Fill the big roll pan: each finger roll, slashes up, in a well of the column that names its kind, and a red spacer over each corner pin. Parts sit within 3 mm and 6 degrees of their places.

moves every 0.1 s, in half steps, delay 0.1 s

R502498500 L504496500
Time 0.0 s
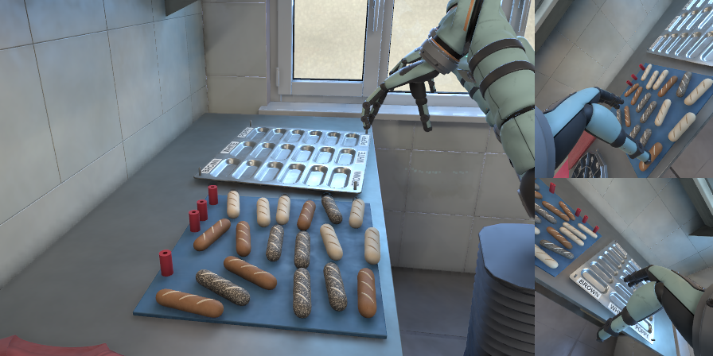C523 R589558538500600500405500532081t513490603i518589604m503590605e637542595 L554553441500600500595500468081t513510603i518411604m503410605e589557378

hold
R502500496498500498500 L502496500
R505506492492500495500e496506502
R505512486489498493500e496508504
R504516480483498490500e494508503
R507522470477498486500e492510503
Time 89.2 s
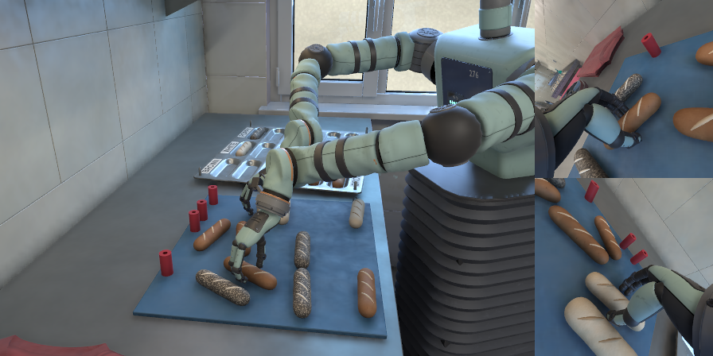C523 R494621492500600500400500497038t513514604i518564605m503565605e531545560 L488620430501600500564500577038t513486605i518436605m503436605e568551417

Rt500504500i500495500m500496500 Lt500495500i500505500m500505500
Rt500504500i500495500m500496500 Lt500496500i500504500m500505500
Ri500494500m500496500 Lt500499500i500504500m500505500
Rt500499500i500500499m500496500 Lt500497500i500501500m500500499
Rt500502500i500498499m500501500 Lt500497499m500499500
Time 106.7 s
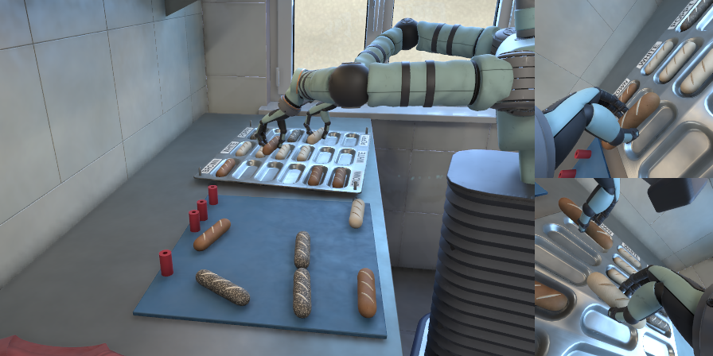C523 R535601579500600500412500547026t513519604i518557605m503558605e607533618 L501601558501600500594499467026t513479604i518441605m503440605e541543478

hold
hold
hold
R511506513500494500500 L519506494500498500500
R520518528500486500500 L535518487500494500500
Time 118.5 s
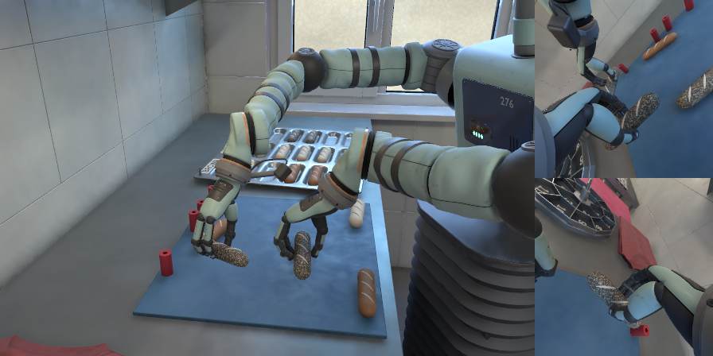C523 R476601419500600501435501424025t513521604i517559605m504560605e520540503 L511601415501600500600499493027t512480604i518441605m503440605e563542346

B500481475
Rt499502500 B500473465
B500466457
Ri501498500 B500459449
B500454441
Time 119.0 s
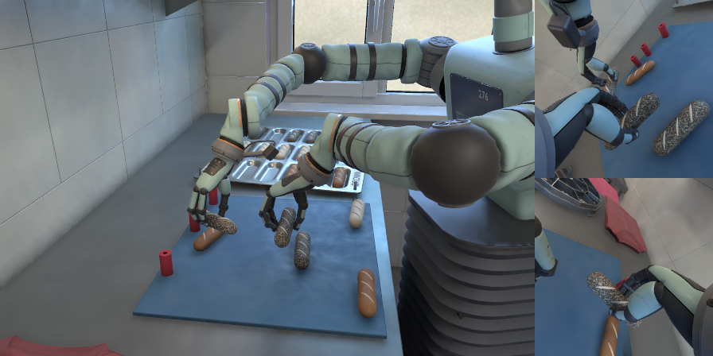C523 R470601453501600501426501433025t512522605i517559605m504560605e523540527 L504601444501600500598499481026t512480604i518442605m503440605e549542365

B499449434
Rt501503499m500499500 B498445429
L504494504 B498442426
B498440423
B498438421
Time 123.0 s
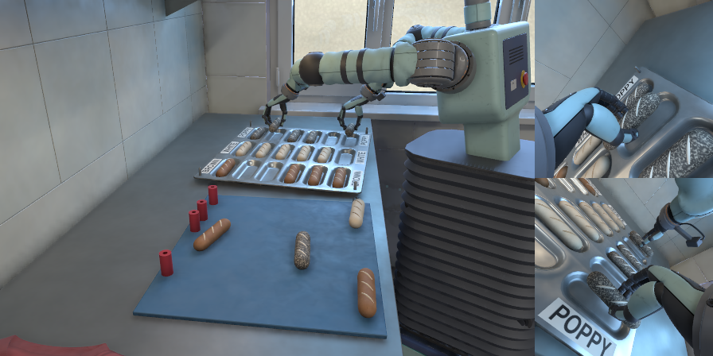C523 R569612631500600499404500527024t513521605i517558606m504558605e636542681 L505612645501600499597499474026t512480604i518442605m503440605e531550564

R503514494 L504514502
R502506496 L504506498
R500500498
R500498500 L502498498
Rt499503499
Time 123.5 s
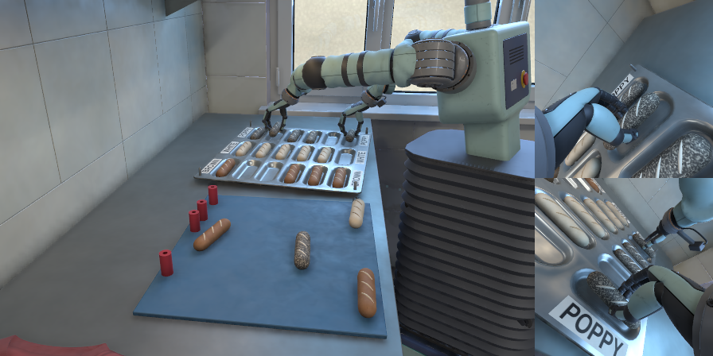C523 R569616630500600499404500527024t513521605i517558606m504558605e634547680 L505615647500600500597500475026t512480604i518442605m503440605e534553567

Lt501497500m500502500
R502496498
R502498498
R500506498t500502500i500499499m500501500 L500504496t501498500m500500499
R500512498502498500500 L500512496i500502500
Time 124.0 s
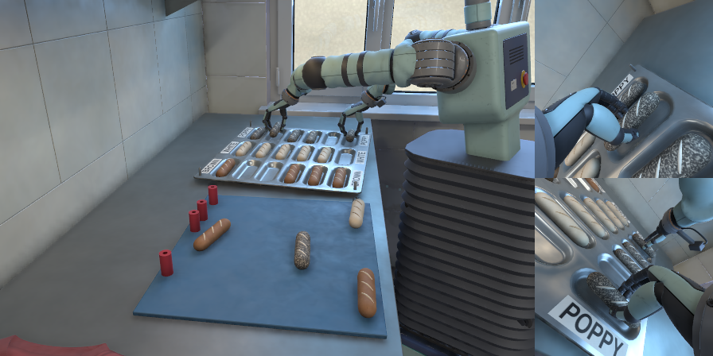C523 R569616630500600499404500527024t512522604i517558606m504558605e634547680 L505616647500600500597500475026t513480605i518442605m503441605e534553567

R500516498t500501500 L500516496
R500514498500498502500i500499500 L500512498i500501500
R502508498 L502506498t500499500
R502502498500500500500t500499500i500501500 L502502498t500501500i500499500
Rm500502500 L502498496500498500500t500501500m500499501
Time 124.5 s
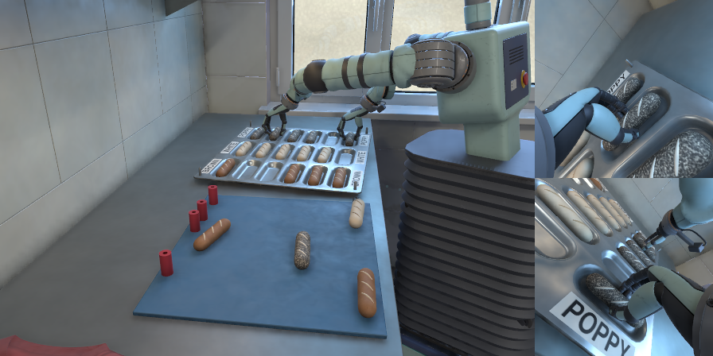C523 R569620630499600500403499526025t512521604i518558605m504559605e635550680 L505620646500600500597500475027t513481605i518441606m503441605e535555568

Rt500498500i500502500m500503500 Lt500502500i500498500m500497501
R502496498t500497500i500502500m500503500 L500494498t500503500i500498500m500498500e503494506
R502490498i500502500m500504501 L500488498
R500474498t500494500i500506500m500508501 L502472498t500508500i500495500m500494500
R500456498i500505500m500505501e498464502 L502456498t500505500
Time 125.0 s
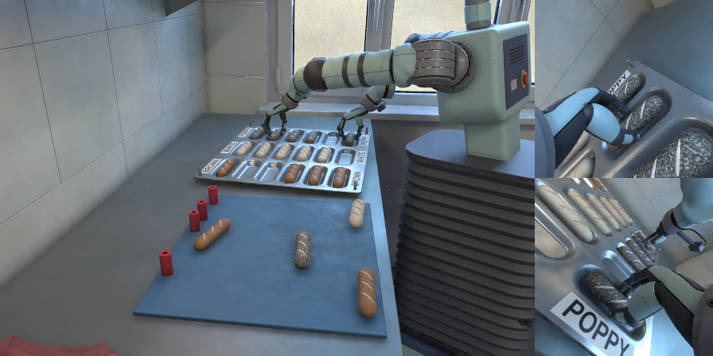C523 R569619630500600500403500526031t512518604i518561605m504563605e634550680 L505619646500600500597500475032t513483605i518439606m503439605e535554568

R502438498m500502500 L502438498
R502428498 L502428498
R500436498 L502436496
R500450498 L502450498
R500472498 L502472498
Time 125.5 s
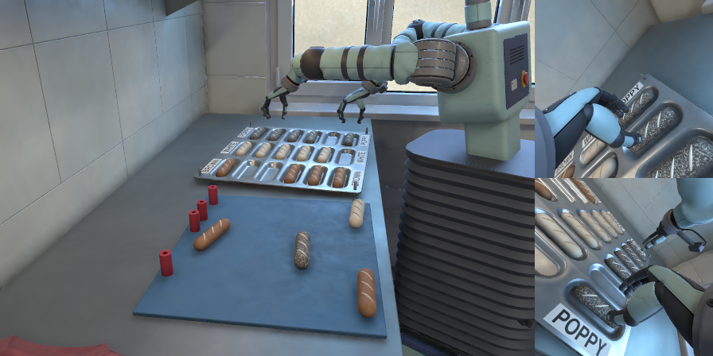C523 R569603630500600500403500526040t512514604i518566605m504566605e635538681 L505603646500600500597500476041t513487605i518435606m503434605e532546566

R502490500
hold
hold
R498510500500498500500t501504500i500497500m500497500 L502496498
R494526499t501506500i500495500m500495500
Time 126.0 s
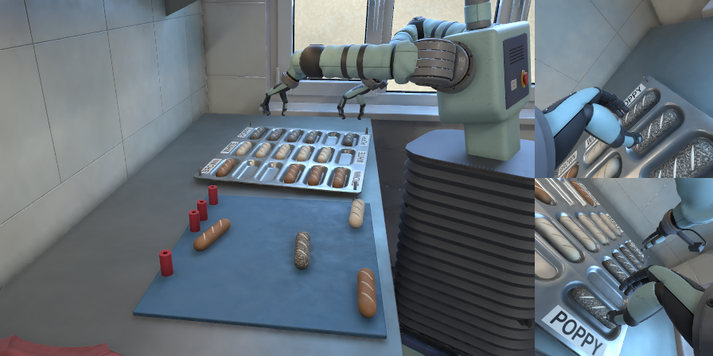C523 R569601630500600500403500526040t512514604i518566605m504566605e636536681 L505601646500600500597500476041t513487605i518435606m503434605e532545566

R494540499500498500500i500495500m500495500
R498546500t500505500i500495500m500495500
R502536500i500495500m500495500
R502522498i500498500m500499500
R502510498t500507498i500495499m500498499
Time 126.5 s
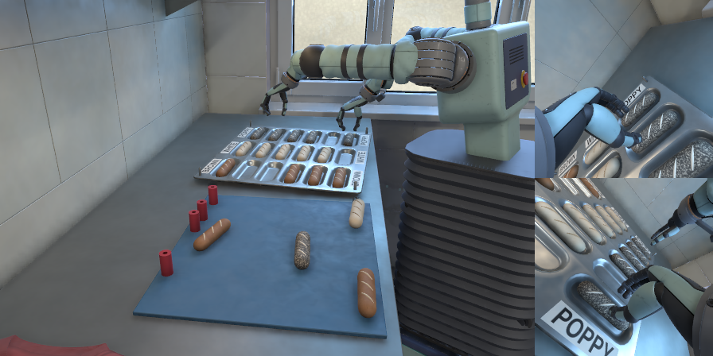C523 R568612630500600499403500524025t513521605i518558605m504558605e635544681 L505601646500600500597500475041t513487605i518435606m503434605e532545566

R502502498t500501500i500499500m500499500
Rt500504499i500497499m500498500
Rt500499500i500501500m500501500
Rt500498500m500499500
Rt500497501
R502500498
R502510498e496504498
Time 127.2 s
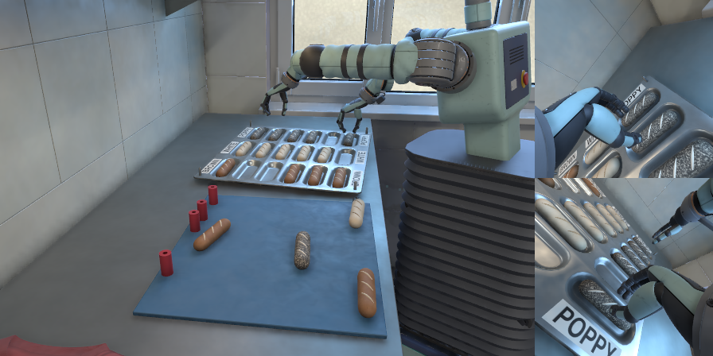C523 R568613630500600500403500524022t513522604i518556605m504556605e635545680 L505601646500600500597500475041t513487605i518435606m503434605e532545566

R502520498
R500520498 L500496498
R502518498
R502512498 L502496498
R502506498
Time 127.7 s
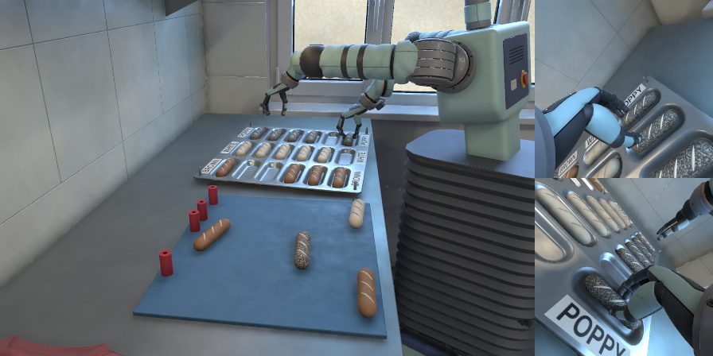C523 R568619630500600500403500524022t513522605i518556605m504556605e634548680 L504601646500600500597500475041t513487605i518435606m503434605e532545566

R504500496500502500500
R507498495m500501501
R507498493
R507498493
R505496494
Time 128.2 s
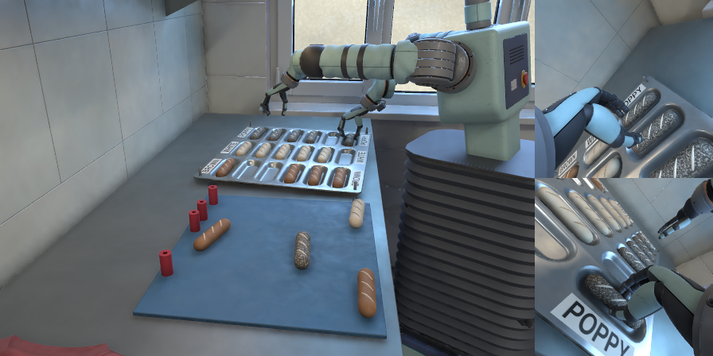C523 R569619629500600499403500525023t513522605i518557605m504557605e634549680 L505601646500600500597500475041t513487605i518435606m503434605e532545566

R502490498t500497500i500503501m500503500
R502474498t500492500i500509501m500510500
R502458498t500492500i500508500
R502442498m500505500
R502432498
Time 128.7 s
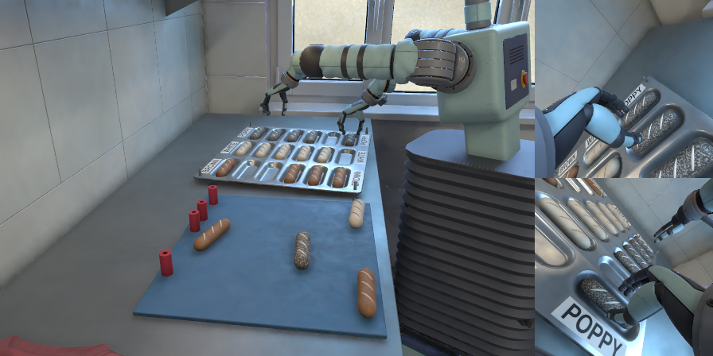C523 R569613629500600499403500525038t513515605i518564605m504566606e634546680 L505601646500600500597500475041t513487605i518435606m503434605e532545566

R500438498i500501500
R500452500e500462498
R502474498
R502490498
hold
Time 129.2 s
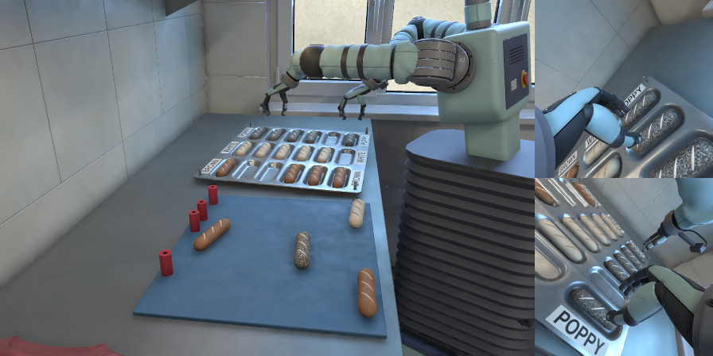C523 R569601629500600499403500525040t513513605i518565605m504566606e635536681 L505601646500600500597500475041t513487605i518435606m503434605e532545566

hold
hold
B498503500
B495509501
B491516502
B487523503
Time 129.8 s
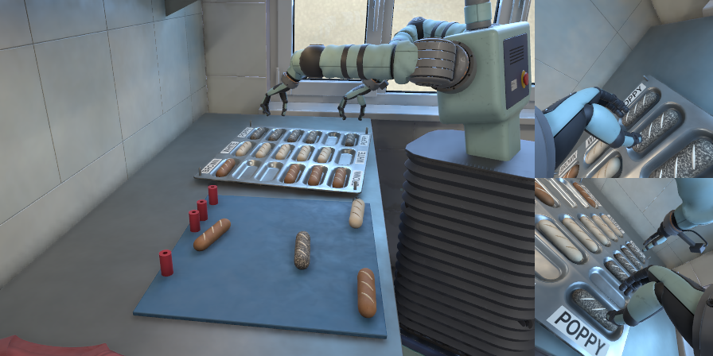C523 R569601628500600499403500525040t513513605i518565605m504566606e635535679 L504601645500600499597500476041t513487605i518435606m503434605e531545564

B483529504
B479534505
B476539506
B474544506
B471548507
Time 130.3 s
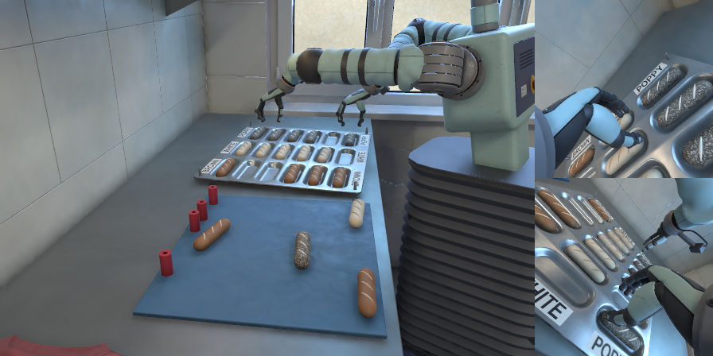C523 R565601607500600499403500524040t513513605i518565605m504566606e629535659 L500601623500600500597500477041t513487605i518435606m503434605e528545542

B469552508
B467555508
B466558508
B464559509
B464560509
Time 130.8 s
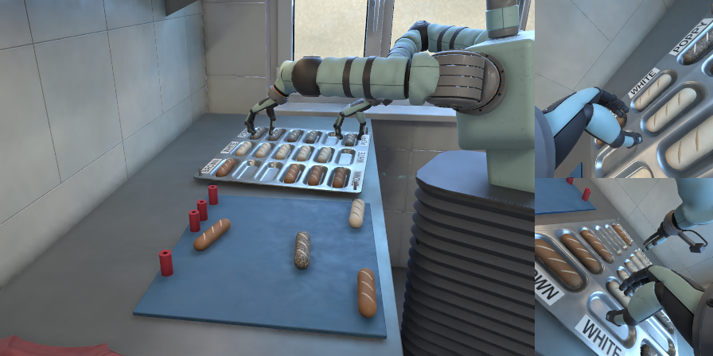C523 R558601570500600499402500521040t513513605i518566605m504566606e621535625 L492601585500600500598500480041t513487605i518435606m503434605e523545505

B464561508
B464560508
B464559509
B466557509
B468555508
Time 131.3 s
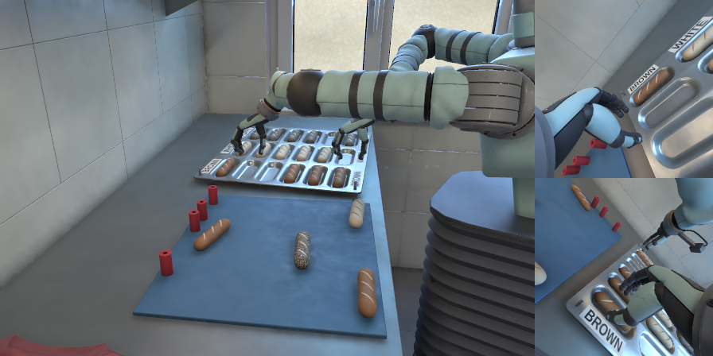C523 R551601529500600499402500517040t513513605i518566605m504566606e613535586 L485601541500600500599500483041t513487605i518435606m503434605e519545463

B469551507
B471547506
B474543506
B477539506
B480533505
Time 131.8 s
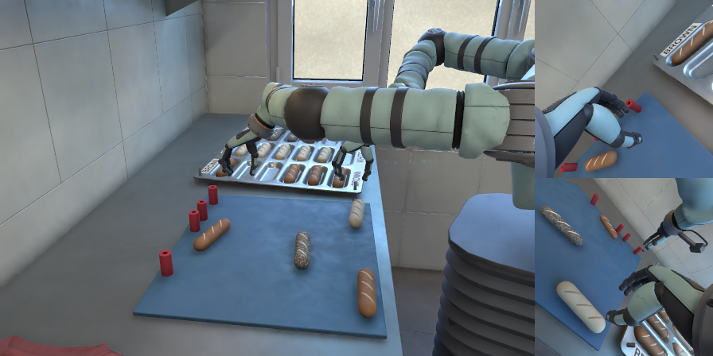C523 R547601494500600500401500515040t513513605i518566605m504566606e607536553 L481601504500600500599500486041t513487605i518435606m503434605e516545428

B484528504
B488522503
B491515502
B495508501
hold
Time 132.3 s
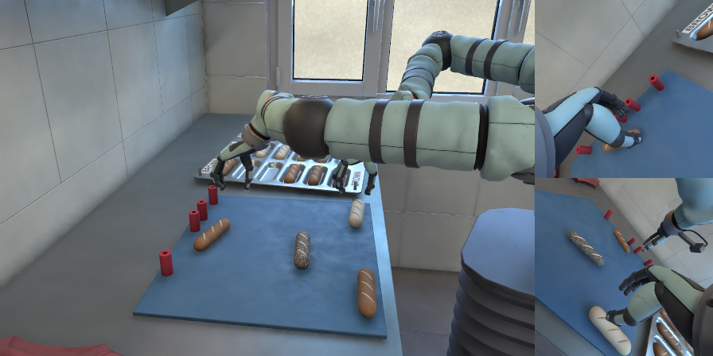C523 R545601476500600500401500513040t513513605i518566605m504566606e604536536 L478601486500600500599500487041t513487605i518435606m503434605e516545410

hold
hold
hold
hold
hold
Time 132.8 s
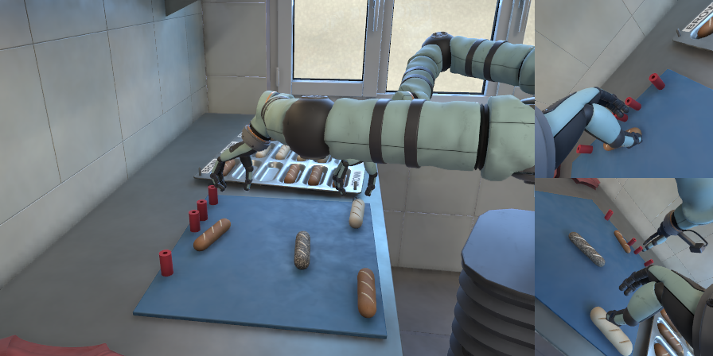C523 R545601476500600499401500513040t513513605i518566605m504566606e604536535 L479601486500600500599500487041t513487605i518435606m503434605e515545409

hold
hold
R505498509500502500500 L495496486500506500500t500496500i500502500m500501501
R508496519500506500500 L485496468500514500500t500491500i500508500m500507501
R511496531500508500500 L474496451500524500500t500487500i500512500m500512500
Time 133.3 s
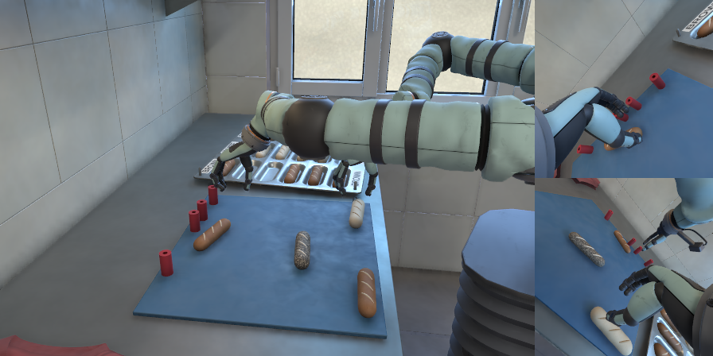C523 R545601477500600499401500514040t513513605i518565605m504566606e605535536 L478601484500600500599500486040t513487605i518435606m503434605e515545407

R514498540500510500500 L468496439500530500500t500497499i500502499m500502499
R514498540500512500500 L468496437500530500500t500493498i500505499m500503499
R515500538502510500500 L471502443500528500500t500496500i500504500m500505500
R511522529502508500500 L478520460500520500500t500498500i500503500m500502500
R506544519 L486540473500512500500t500495499i500504499m500502499
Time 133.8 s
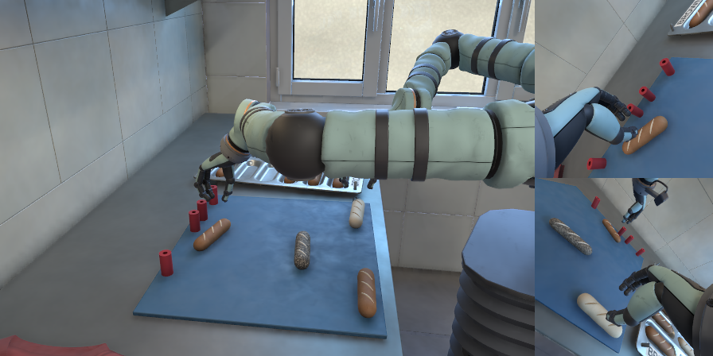C523 R549601487500600499403500523040t513513605i518566605m504566606e613535541 L470601470500600500592500461019t513475604i518445605m503443605e509545388

R503546508500502500500 L495544486500506500500t500501500i500501500m500501500
R504534502 L500534496t500498500i500502500m500502500
R502518500 L502518500t500501501i500500501m500501501
R502506498 L502506498t500499500i500501500
Lt500501500i500499500m500501500
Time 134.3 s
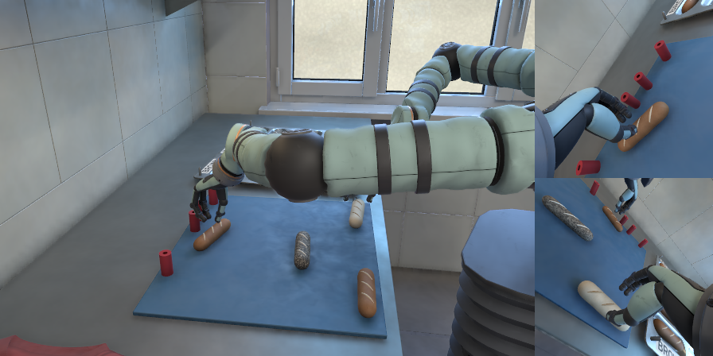C523 R549612490500600500403500525040t513513605i518566605m504566606e614543541 L467611466500600500590500456014t513473604i518448605m503446605e509551385

hold
hold
hold
L502502500
L502510500
L502516500
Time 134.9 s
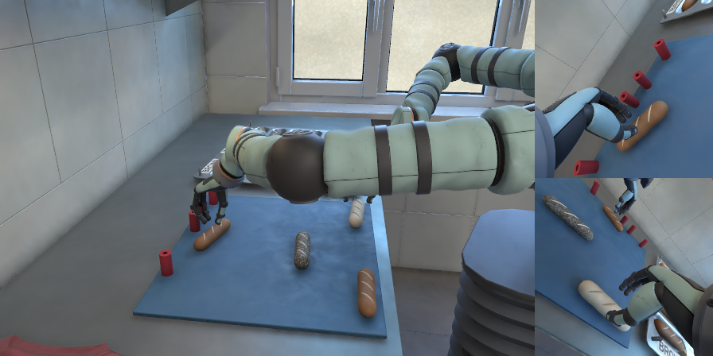C523 R549612490500600500403500525040t513513605i518566605m504566606e614543541 L467612466500600500590500456015t513474604i518447605m503447605e509551385

L502518500e503508510
L502514498
L502508498
L507502495
L511498489
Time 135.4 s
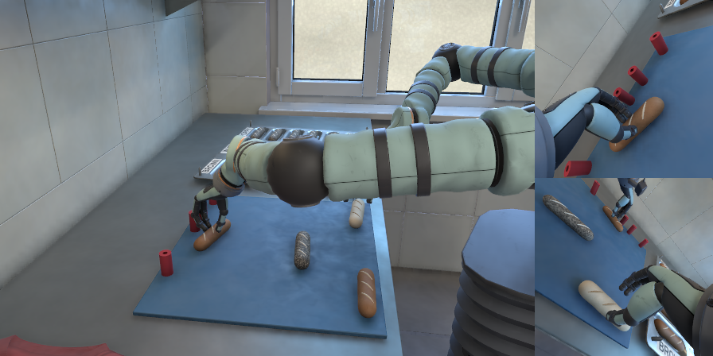C523 R549612490500600500403500525040t513513605i518566605m504566606e614543541 L467617466500600500590500456015t513474604i518447605m503447605e509553386

L509498487
L507496489t500503500i500496500m500497500
L505490494t500509500i500489500m500490500
L504482498t500512500i500485500m500487500
L502474498i500491500m500491500
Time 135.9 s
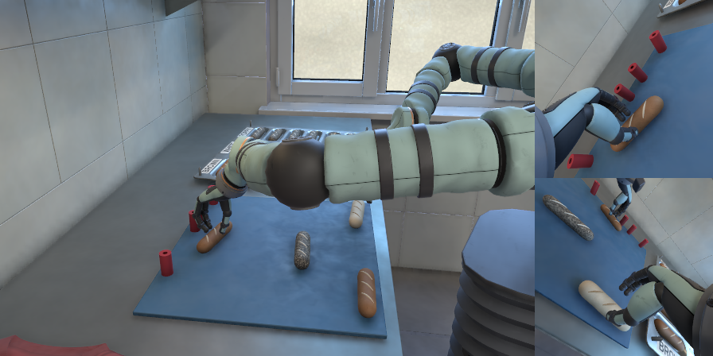C523 R549612490500600500403500525040t513513605i518566605m504566606e614543541 L469616464500600500590500456027t513479604i518440605m503441605e509552384

L502470498
L502478500
L502488500
hold
hold
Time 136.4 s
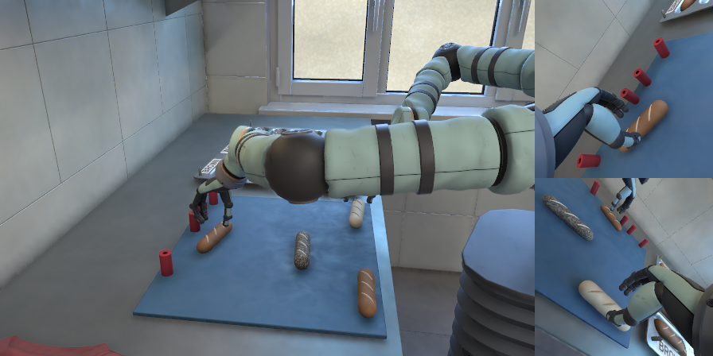C523 R549612490500600500403500525040t513513605i518566605m504566606e614543541 L469611464500600500590500456040t513487604i518434605m503434605e509550383

hold
R502512498 L502510502500496500500
R504526498 L500526504500492500500
R504534498e494522495 L498532502
R502532500 L500530500
R502522498 L502522498
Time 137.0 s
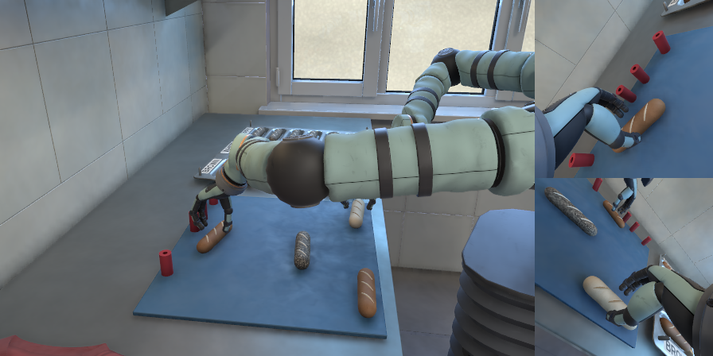C523 R550617490500600500403500525040t513513605i518566605m504566606e613546541 L468616465500600500591500459040t513487604i518434605m503434605e509553385

R502510498t500503500i500497500m500496500 L502512498t500497500i500503500m500503500
R502504500t500505500i500495500m500494500 L504504498t500495500i500505500m500505500
R502502500t500505500i500495500m500494500 L504500498i500505500m500505500
Rt500505500i500495500m500494500 Lt500496500i500505500m500505500
Rt500505500i500495500m500494500 Lt500496500i500505500m500505500
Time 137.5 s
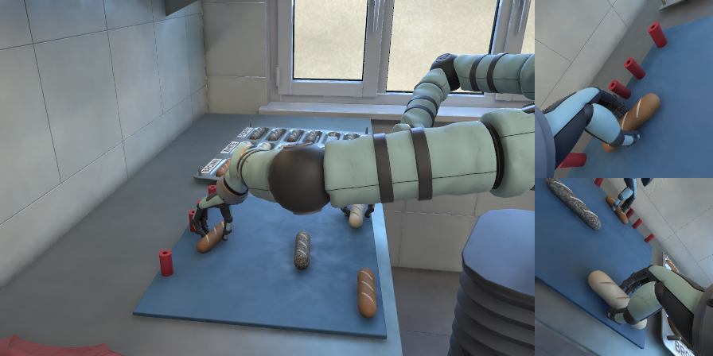C523 R550621490500600500403500525032t513517605i518561605m504561606e613549541 L469620465500600500591500459032t513483604i518438605m503439605e510555386

Rt500500499i500495500m500499500 Lt500499500i500505500m500505500
Rt500501499i500499500m500498499 Li500501500m500501500
Rt500505499i500499500m500498499 L502498500t500497499
Lt500495499i500502499m500501499
hold
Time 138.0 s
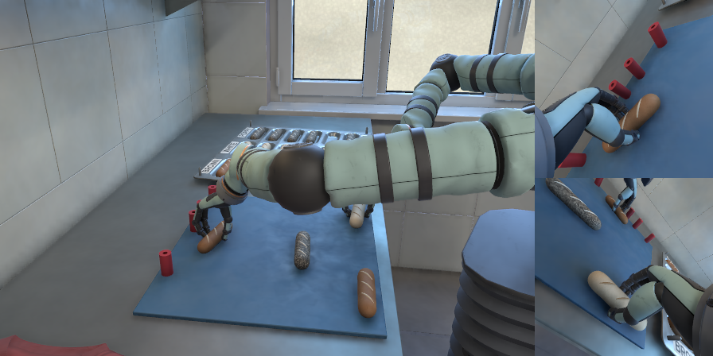C523 R550621490500600500403500525027t513518604i518558606m504557606e613549541 L469621465500600500591500459029t513483604i518441606m503442606e510555386

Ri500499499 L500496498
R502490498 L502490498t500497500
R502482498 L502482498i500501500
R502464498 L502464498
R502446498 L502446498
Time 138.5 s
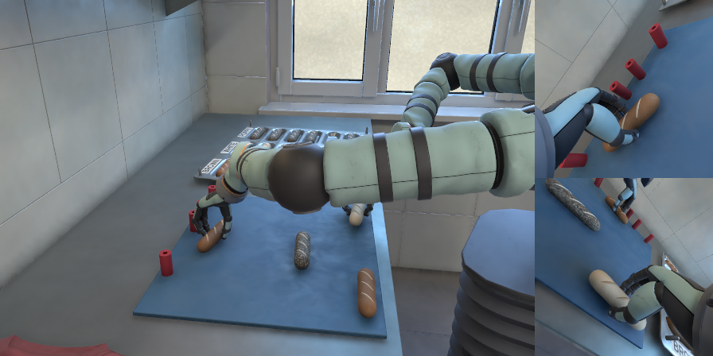C523 R550620490500600500403500525026t513520604i518558605m504558606e613548541 L468619465500600499591500459027t513482604i518442605m503442605e510555385

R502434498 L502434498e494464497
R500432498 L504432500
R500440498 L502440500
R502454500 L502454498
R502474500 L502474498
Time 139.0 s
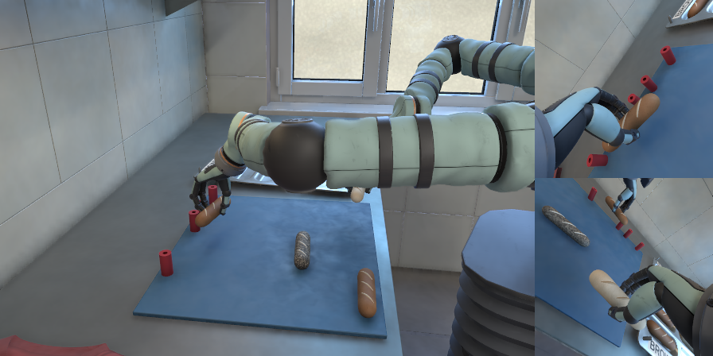C523 R549604489500600500403500525026t513520604i518558605m504558606e614537542 L469604465500600500591500459027t513481604i518442605m503442605e508546383

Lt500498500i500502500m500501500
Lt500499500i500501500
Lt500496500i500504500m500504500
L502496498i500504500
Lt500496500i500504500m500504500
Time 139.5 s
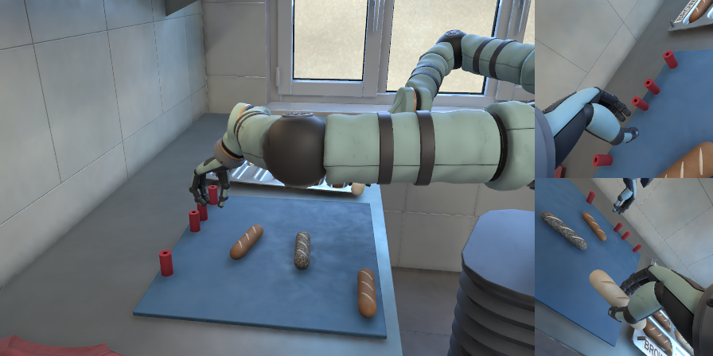C523 R549601490500600500403500525025t513520604i518558605m504558606e615535542 L468601465500600500591500459021t513478604i518444605m503444605e508544383

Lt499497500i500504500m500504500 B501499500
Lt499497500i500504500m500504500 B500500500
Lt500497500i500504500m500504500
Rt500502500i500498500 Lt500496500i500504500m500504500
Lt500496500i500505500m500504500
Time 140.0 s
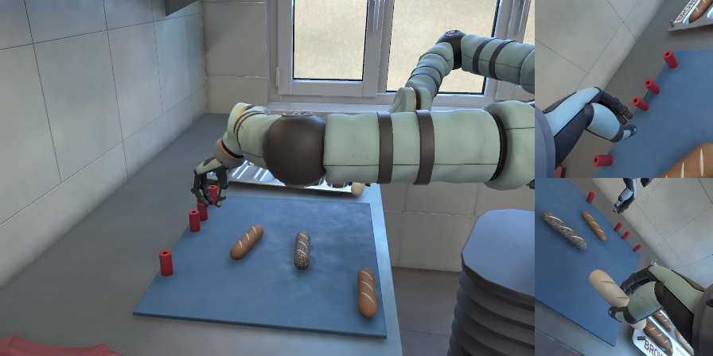C523 R549601490500600500403500525025t513520604i518558605m504558606e615535542 L468601465500600499591500459009t513472604i518451605m503451605e508544383

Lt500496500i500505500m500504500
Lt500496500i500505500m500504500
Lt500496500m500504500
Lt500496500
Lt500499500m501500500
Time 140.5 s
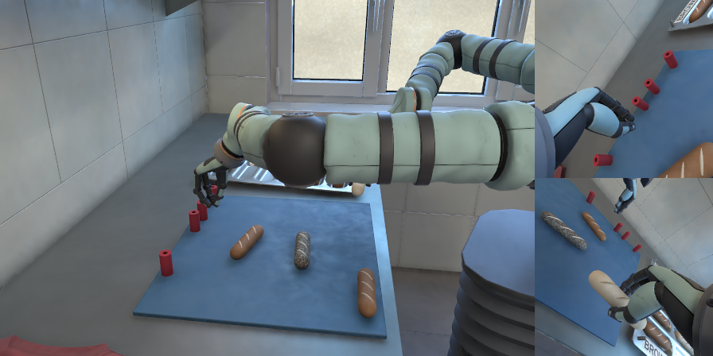C523 R549601490500600500403500525026t513519605i518557605m504557606e615535542 L468601465500600500591500459000t513467604i518457606m503457605e508544383

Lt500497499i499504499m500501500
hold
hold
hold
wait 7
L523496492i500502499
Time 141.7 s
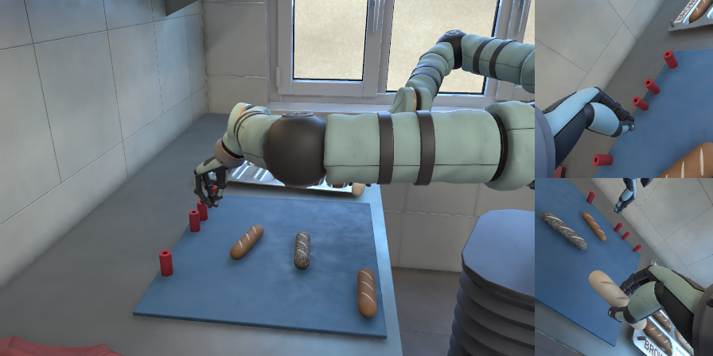C523 R549601490500600500403500525026t513519605i518557605m504557606e615535542 L469601465500600500591500459000t512466604i517459605m503458605e508544383

L544496484t501502500i500497501m500495501
L563496476t501512500i501485502m500485501
L573500473t501519500i501477500m500479500
L560520477t500517500i500480500m500485499
L540540486i500484498m500489499
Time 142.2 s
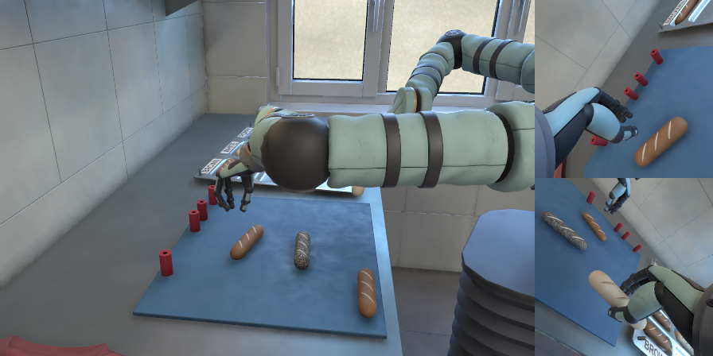C523 R550601489500600500403500525026t513519605i518557605m504557606e615535542 L482602460499600500591501459024t513480605i518444607m503442606e508543377

L521544494t500505500i500493499
L508534499i500498499
L502520498
hold
L502498498
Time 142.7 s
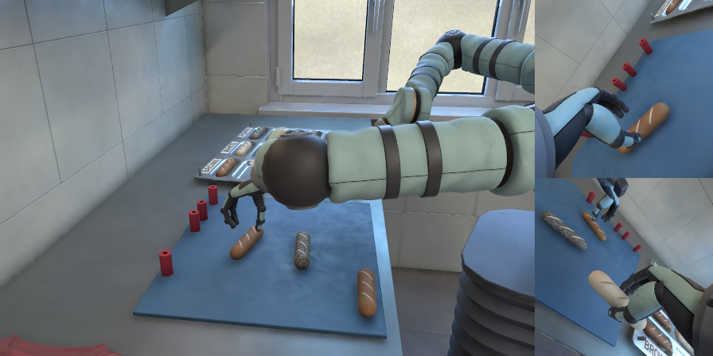C523 R549601490500600500403500525026t513519605i518557605m504557606e615535542 L486611459500600500591500459041t513487605i518434605m503434605e508548376

hold
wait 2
L504512500500498500500
L504526500
L502532498
L502530498
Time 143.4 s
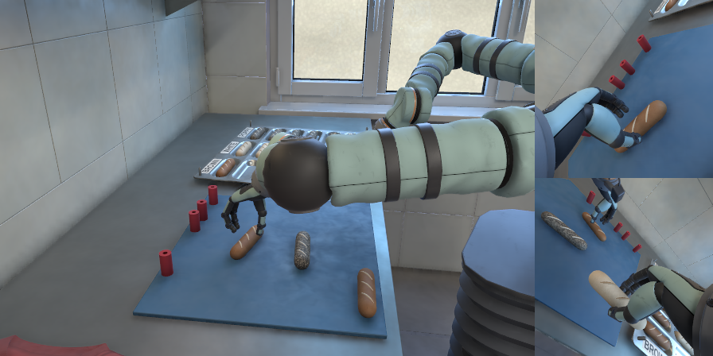C523 R550601490500600500403500525026t513519605i518557605m504557606e615535542 L486615459500600499592500460041t513487605i518434605m503434605e508551377

L502522498e501510508
L502512498t500496500i500503500m500502500
L502504500t500494500i500505500m500505500
Lt500494500i500505500
L502498498t500495500i500505500m500505500
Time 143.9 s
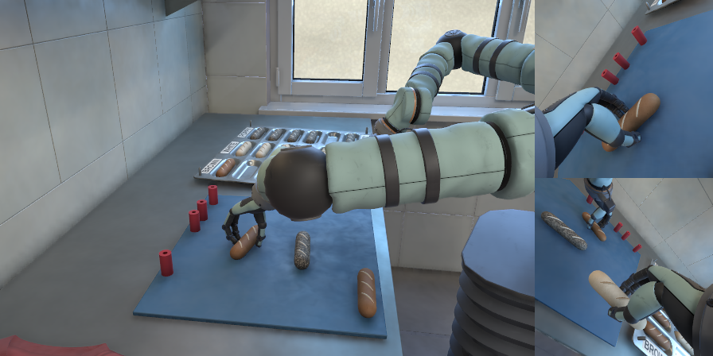C523 R549601490500600500403500525026t513519605i518557605m504557606e615535542 L486621459500600500592500460036t513484605i518437605m503436605e509553377

Lt500495500i500505500m500504500
Lt500500499i500503500m500505500
Lt500497499m501500500
Lt500496499m500499500
Lt500494500m500499500
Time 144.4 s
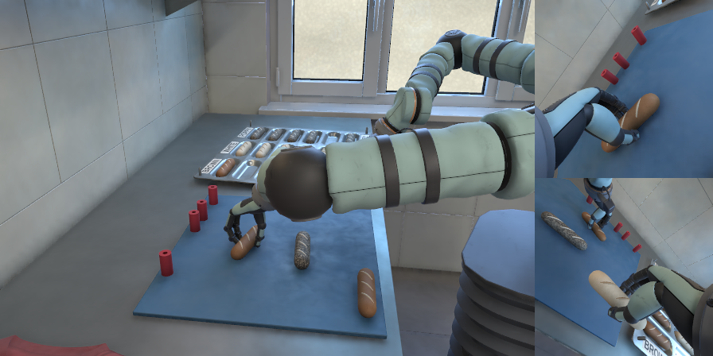C523 R549601490500600500403500525026t513519605i518557605m504557606e615535542 L486621459500600500592500460028t513482605i518441606m503442605e509553377

Lm500501500
hold
L502490500
L502482500
L502464498
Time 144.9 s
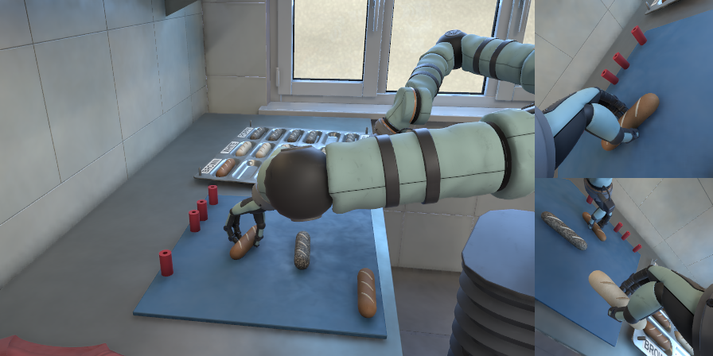C523 R549601490500600500403500525026t513519605i518557605m504557606e615535542 L486620459500600500592500460027t513480605i518441606m503440606e509553377

L502448498
L502436500
L502430500
L502440500
L502456498t500498499i500503499
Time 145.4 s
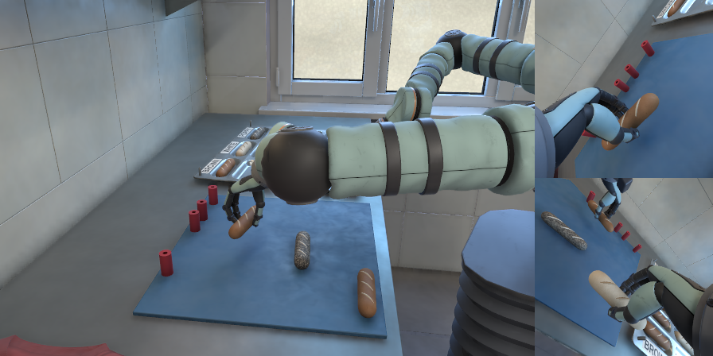C523 R549601490500600500403500525026t513519605i518557605m504557606e615535542 L486607459500600500592500460027t513479605i518441606m503440606e508546376

L502474498
hold
hold
hold
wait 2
B503495500
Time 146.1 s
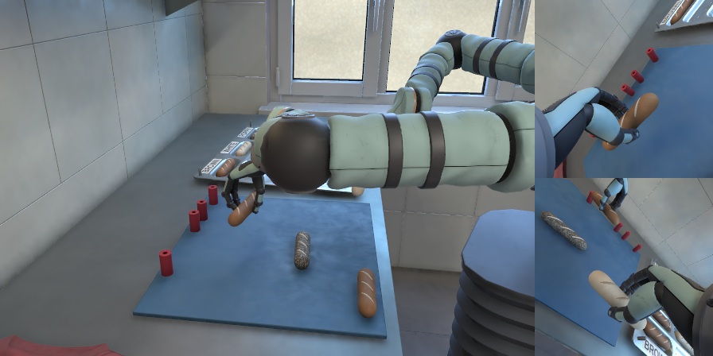C523 R549601490500600500403500525026t513519605i518557605m504557606e615535542 L486601459500600500592500460026t513480604i518442605m504441605e508543375

B507486501
B512476501
B516466501
B520458502
B524451502
